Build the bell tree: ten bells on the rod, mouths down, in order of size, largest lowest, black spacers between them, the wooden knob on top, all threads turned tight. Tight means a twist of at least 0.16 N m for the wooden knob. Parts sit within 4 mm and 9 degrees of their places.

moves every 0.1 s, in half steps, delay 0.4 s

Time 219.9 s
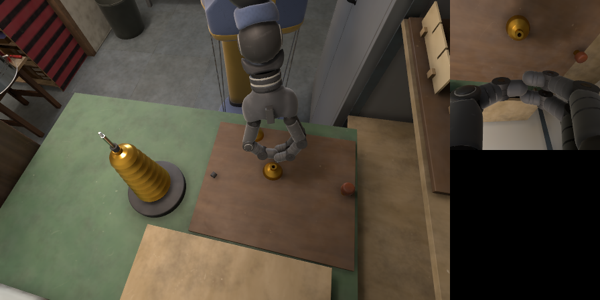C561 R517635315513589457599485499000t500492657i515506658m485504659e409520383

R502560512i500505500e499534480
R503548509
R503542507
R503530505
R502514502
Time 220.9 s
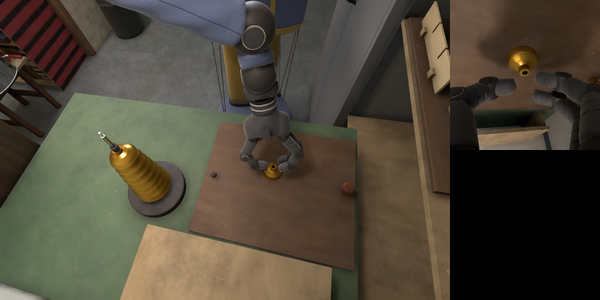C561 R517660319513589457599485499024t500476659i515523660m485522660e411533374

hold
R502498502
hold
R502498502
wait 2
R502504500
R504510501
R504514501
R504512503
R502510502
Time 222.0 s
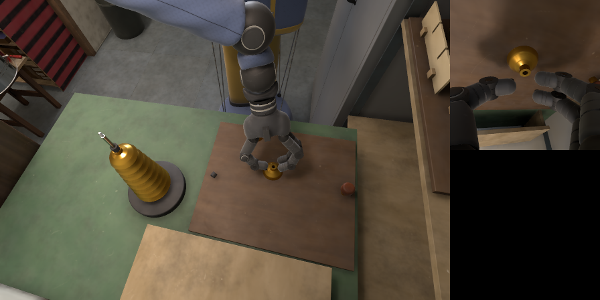C561 R517660319513589457599485499024t500476659i515523660m485522660e411533374

R502506502e496506497
R502502502e496504499
Re496504499
Rt500507500i500496501m500496501
hold
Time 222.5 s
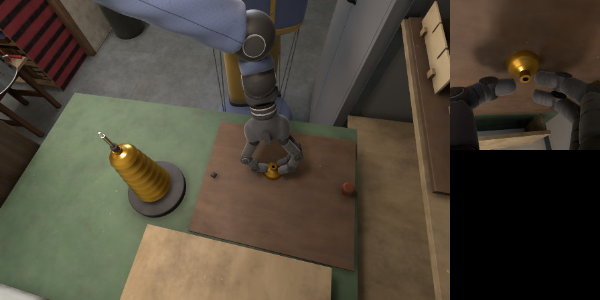C561 R517663319513589457599485499024t500476659i515523660m485522660e412536373

Rt500506500i500495500m500495500
Rt500503500i500495500m500494500
Rt500502500i500495500m500494500
Rt500503500i500499500m500495500
Rt500498499i500501499m500494499
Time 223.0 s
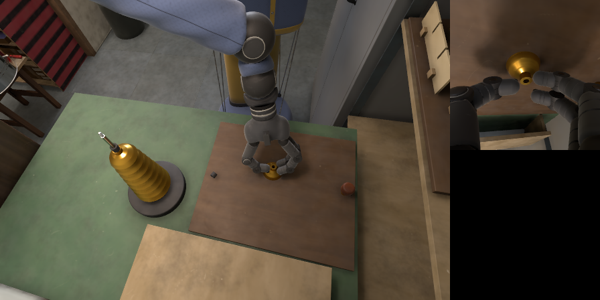C561 R517664319513589457599485499015t500481659i515520660m485519661e412536373

Rt500498499m500494499
Rm500495500
Rt500503499i500498499m500500499
Rt500507497i500495498m500499498
Rt500510496i500492497m500496497
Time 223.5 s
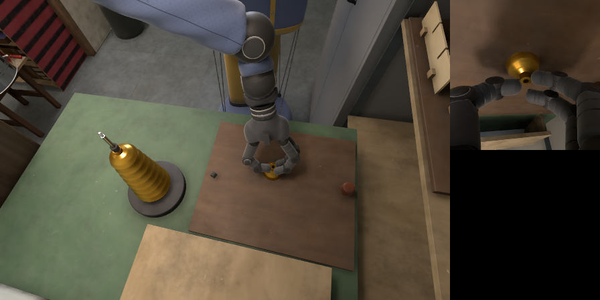C561 R517664319513589457599485499009t500483659i515518660m485511660e412536373

R502494502t500509495i500492496m500495497
R504480503t500507497i500492497m500497499
R504460503t500504498i500494498m500500501
R502432502t500502499i500495499m500502502e486466522
R501410504e485452532
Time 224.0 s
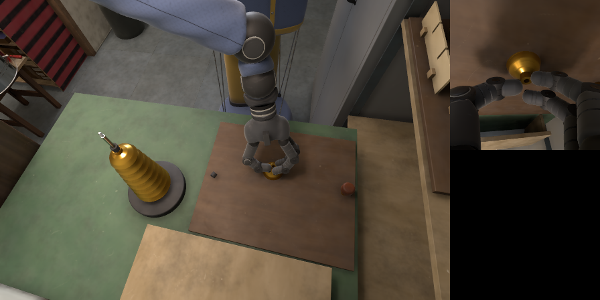C561 R517664319513589457599485499004t500485658i515517660m485506658e412536373

R503396505t500504497m500501500e484448536
R502394502500500500500t500505496i500495498m500499499e484450538
R498396502t500506496i500494498m500498499e484454538
R494396501t500507496m500498499e482456540
R486396500t500508495i500493497m500498499e475460541
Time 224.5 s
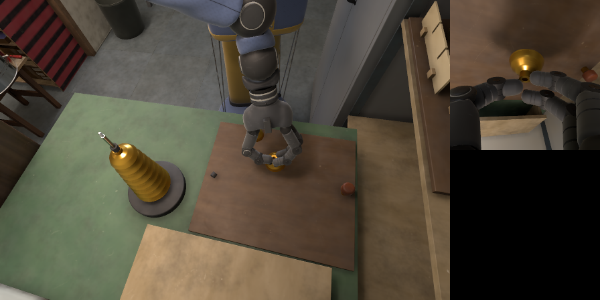C561 R517648319513589456599485499003t500485659i515516659m485506658e410528378

R476398500i500492497m500498499e469464542
R464406498t500509494i500490496m500497499e461472545
R452410497m500497499e456478548
R440420495t500510494e448486547
R432428494e444492546
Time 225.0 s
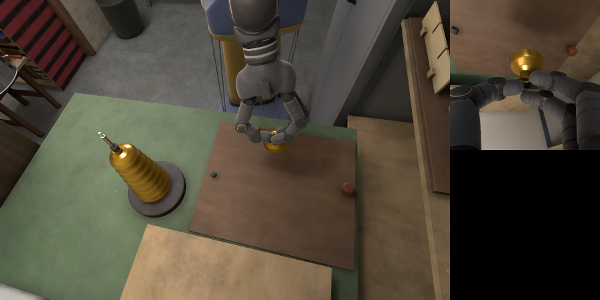C561 R514619319514589456599484499001t500486658i515516660m485504657e405514389

R422440494e438500545
R414448493e436506547
R408456492e434514544
R408466492500500502500e437518543
R406470492e439520543
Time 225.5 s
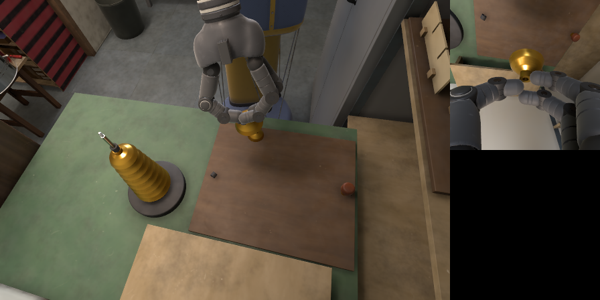C561 R498597317514589456599484499000t500487659i515516660m485501656e392507403

R406470492e441522541
R404472493e443524540
R402472493e447524540
R402474491e451524539
R406476492e456524536
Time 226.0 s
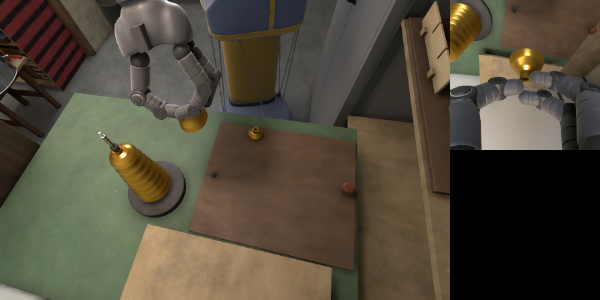C561 R471587314514589456599484499000t500487659i515516660m485501656e375510416

R412486492e457528532
R420494494e462528526
R438502494e471524520
R462508498
R484506500
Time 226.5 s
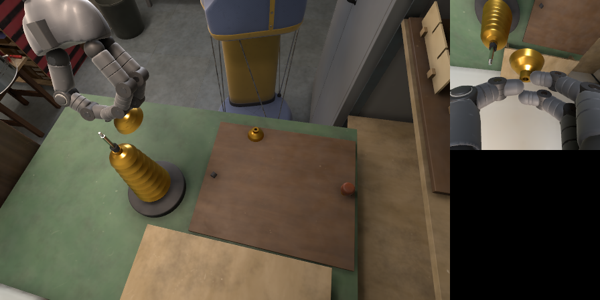C561 R444581311514589457599484499000t500487659i515516660m485501656e360516428

hold
hold
hold
hold
R504496503495500507500
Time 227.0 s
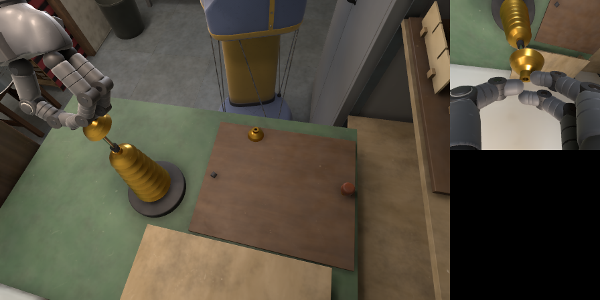C561 R431583310514589457599484499000t500487659i515516660m485501656e354521432

R506494503490500515500
R510494504487500518500
R510500504487500516500
R506520503493500509500
R502538502497500504500e491516495
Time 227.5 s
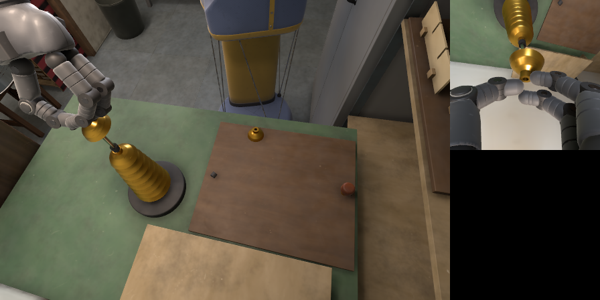C561 R431583310510588454599488499000t500487659i515516660m485501656e354521433

R500528502e492512497
R502506502
hold
hold
hold
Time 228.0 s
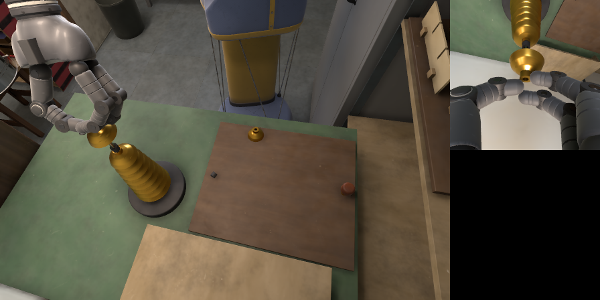C561 R432589310502586448600498500000t500487659i515516660m485501656e356520432

R504500503
R504506503
R504512503
R502516502
R502516502
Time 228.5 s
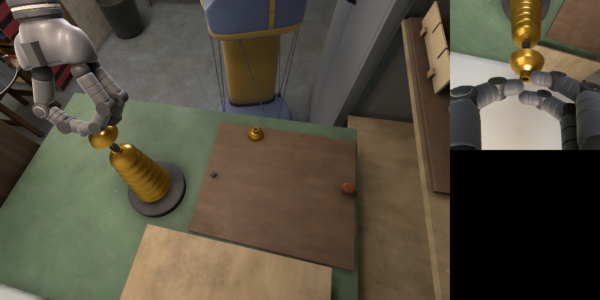C561 R432589310502586448600498500000t500487659i515516660m485501656e355520432

R504512503
R504506503t500510493i500490497m500498500
hold
hold
hold
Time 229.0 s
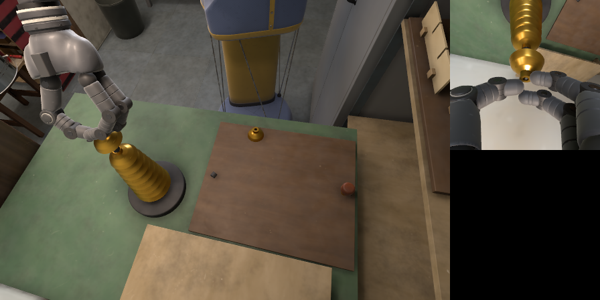C561 R432593309502586448600498500000t500487659i515516660m485501656e355522431

R502518502
R502538502e490520496
R502540502
R503526505t500508495i500492498
R504512503t500503498i500497499m500499500
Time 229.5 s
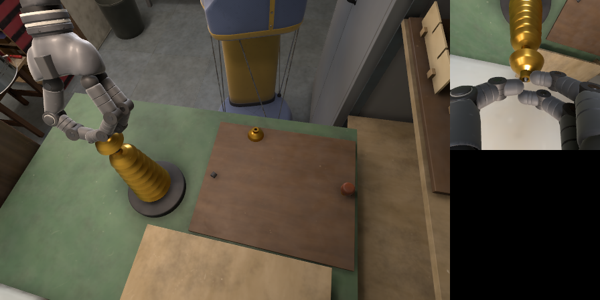C561 R432595309502585448600498500000t500487659i515516660m485501657e354522430

Rt500499500i500501500m500501500
Rt500498500i500502500m500502500
R502498502t500496500i500503500m500504500
Rt500495500i500504500m500505500
Rt500490500i500511500m500518502
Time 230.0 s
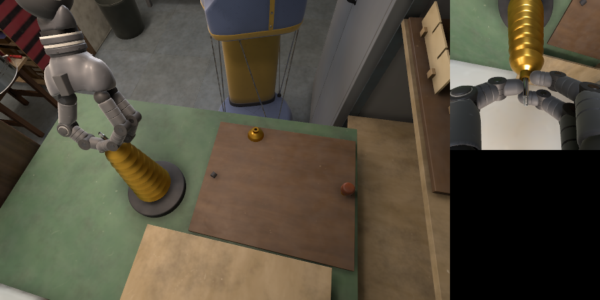C561 R432603309502586448600498500000t500486659i515516660m485501657e353526429

Rt500492499i500508499m500518502
Rt500495499i500503499m500514502
Ri500497500
Ri500497500m500503501
hold
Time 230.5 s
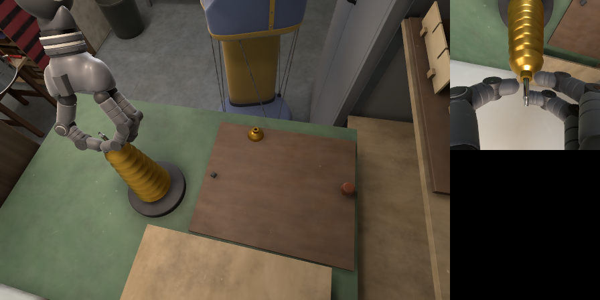C561 R432603309502586448600498500018t500478659i515524661m485512658e353526429

hold
Rt500501500
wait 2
R504492529
R505488557500502500500
R514494569502506498500e486500526
R528506565507512497500e503488509
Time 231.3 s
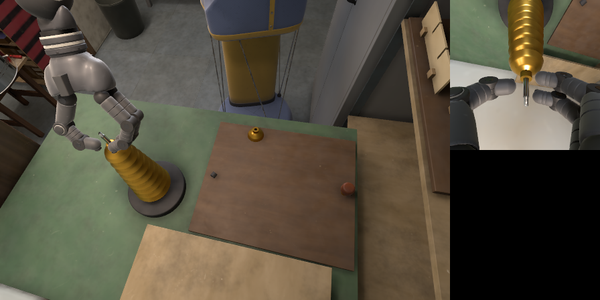C561 R432603309502586448600498500025t500476658i515523660m485523660e353526429

R553526547511520496500e531476472
R571542525515526494500e553470443
R576552516517530493500e563472433
R573552515518532491500e563482433
R565548512518532491500e559492434
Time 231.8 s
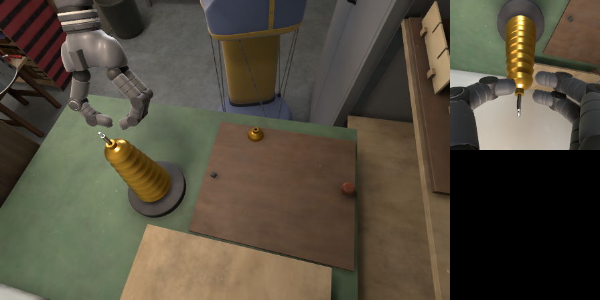C561 R436604324500587450600495493024t500476658i515523660m485523660e351525434

R558548507518530491500e555500434
R551550500518530491500e550508437
R545552495516532490500e546516440
R538550488516532490500
R533548485516530490500
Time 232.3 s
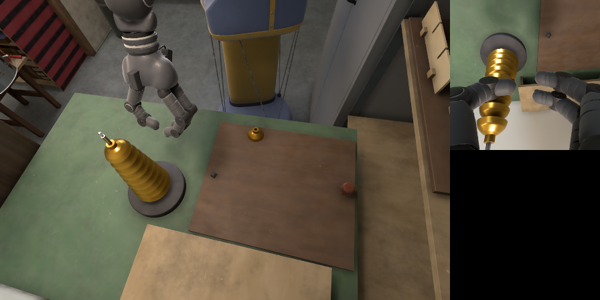C561 R455618328494594465592492463024t500476658i515523660m485523660e369517416

R529550482515530492500
R527552480516532490500
R527550480516532490500e525538453
R525552482515530492500e527538456
R524558486513524492500e519546458
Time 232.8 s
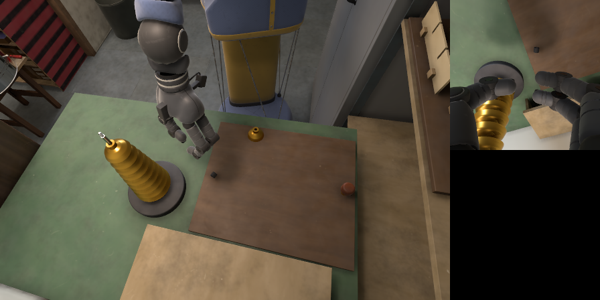C561 R466633325494598482576493435024t500476658i515523660m485523660e382520400

R518564489509520493500e509550465
R511562494505514497500
R507560497502506498500
R504552501500502498500
R504544503
